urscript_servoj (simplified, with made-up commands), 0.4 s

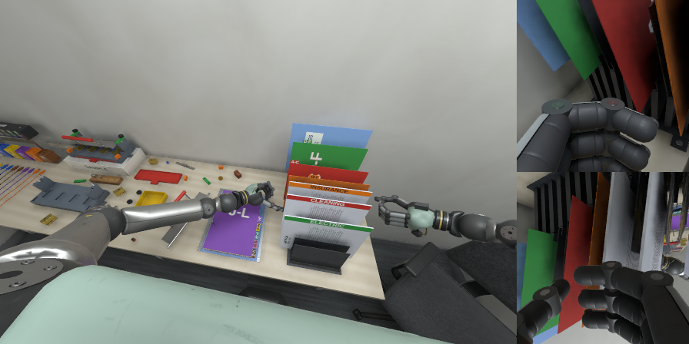R joints 14 78 -37 89 -33 43 -52, 508 -365 224, 37 81 -45, -91 42 1, 11, tips 0 -42 145, 23 -13 126, 0 -13 126, -23 -13 126. L joints 35 43 -79 95 7 -2 119, 577 19 144, 61 -73 -32, -79 -52 -31, 55, tips 0 94 133, 23 22 98, 0 22 98, -23 22 98. Torso joints 855. Base. Head 10 50. Camera 130 12 797, 63 11 -77, 17 -98 0
right: servoj([0.2482, 1.3565, -0.6488, 1.5601, -0.5787, 0.7568, -0.9023])
right: rq_move(232)
right: set_thumb([0.000, -0.042, 0.145])
right: set_index([0.023, -0.013, 0.126])
right: set_middle([0.000, -0.013, 0.126])
right: set_ring([-0.023, -0.013, 0.126])
left: servoj([0.6064, 0.7460, -1.3729, 1.6642, 0.1255, -0.0418, 2.0791])
left: rq_move(144)
left: set_thumb([0.000, 0.094, 0.133])
left: set_index([0.023, 0.022, 0.098])
left: set_middle([0.000, 0.022, 0.098])
left: set_ring([-0.023, 0.022, 0.098])
set_torso([0.855])
set_base([0.000, 0.000, 0.0000])
set_head([0.1758, 0.8723])

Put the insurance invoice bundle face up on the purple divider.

right: servoj([0.2259, 1.3481, -0.6346, 1.6271, -0.5454, 0.6937, -0.8646])
right: rq_move(231)
right: set_thumb([0.000, -0.043, 0.145])
right: set_index([0.023, -0.013, 0.127])
right: set_ring([-0.023, -0.013, 0.127])
left: servoj([0.5774, 0.6636, -1.3671, 1.6732, 0.1779, -0.1467, 2.0175])
left: set_thumb([0.000, 0.094, 0.132])
